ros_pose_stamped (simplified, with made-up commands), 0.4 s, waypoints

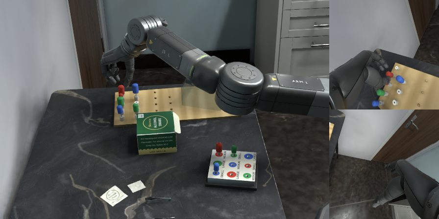R 565 -149 236, 0 0 -100, 100 0 0, 96, tips 15 -12 123, 21 106 124, 4 106 125, -13 107 122, -28 104 102. L 805 288 76, 5 0 -100, -99 11 -5, 24, tips 15 -28 124, 24 -66 126, 7 -66 126, -10 -40 66, -21 -39 60. Camera 63 1330 796, 42 -73 -55, -88 -47 -5
right_pose: {position: {x: 0.5648, y: -0.1486, z: 0.2363}, orientation: {x: -0.707, y: -0.707, z: 0.001, w: 0.001}}
right_gripper: {position: 0.0960}
right_thumb: {thumb_x: 0.0149, thumb_y: -0.0120, thumb_z: 0.1231}
right_index: {index_x: 0.0211, index_y: 0.1056, index_z: 0.1242}
right_middle: {middle_x: 0.0040, middle_y: 0.1063, middle_z: 0.1253}
right_ring: {ring_x: -0.0125, ring_y: 0.1067, ring_z: 0.1216}
right_little: {little_x: -0.0281, little_y: 0.1044, little_z: 0.1022}
left_pose: {position: {x: 0.8047, y: 0.2883, z: 0.0764}, orientation: {x: -0.668, y: 0.744, z: -0.019, w: 0.019}}
left_gripper: {position: 0.0236}
left_thumb: {thumb_x: 0.0150, thumb_y: -0.0275, thumb_z: 0.1244}
left_index: {index_x: 0.0236, index_y: -0.0659, index_z: 0.1255}
left_middle: {middle_x: 0.0065, middle_y: -0.0662, middle_z: 0.1256}
left_ring: {ring_x: -0.0101, ring_y: -0.0398, ring_z: 0.0661}
left_little: {little_x: -0.0213, little_y: -0.0390, little_z: 0.0597}

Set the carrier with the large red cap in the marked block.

right_pose: {position: {x: 0.5648, y: -0.1484, z: 0.2362}, orientation: {x: -0.707, y: -0.707, z: 0.001, w: 0.001}}
left_pose: {position: {x: 0.8042, y: 0.2904, z: 0.0604}, orientation: {x: -0.668, y: 0.744, z: -0.020, w: 0.023}}
left_gripper: {position: 0.0134}
left_thumb: {thumb_x: 0.0150, thumb_y: -0.0327, thumb_z: 0.1244}
left_index: {index_x: 0.0236, index_y: -0.0607, index_z: 0.1255}
left_middle: {middle_x: 0.0065, middle_y: -0.0602, middle_z: 0.1256}
left_ring: {ring_x: -0.0102, ring_y: -0.0398, ring_z: 0.0659}
left_little: {little_x: -0.0210, little_y: -0.0389, little_z: 0.0598}
